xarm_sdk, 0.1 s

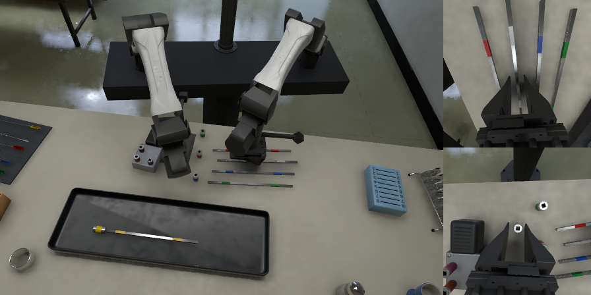R 369 -171 30, -37 13 -92, 33 95 0, 30. L 449 46 16, 0 0 -100, 100 -9 0, 25. Camera 897 -166 747, -56 12 -82, 11 99 7
right.set_servo_cartesian([369.4, -170.9, 30.1, 179.8, -23.3, 161.0])
right.set_gripper_position(339)
left.set_servo_cartesian([448.7, 46.4, 15.8, 179.9, 0.1, 84.7])
left.set_gripper_position(284)

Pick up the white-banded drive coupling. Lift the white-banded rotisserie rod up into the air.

right.set_servo_cartesian([370.2, -170.8, 25.2, 179.7, -23.2, 161.0])
left.set_servo_cartesian([448.4, 46.6, 11.9, 180.1, 0.0, 84.7])
left.set_gripper_position(285)
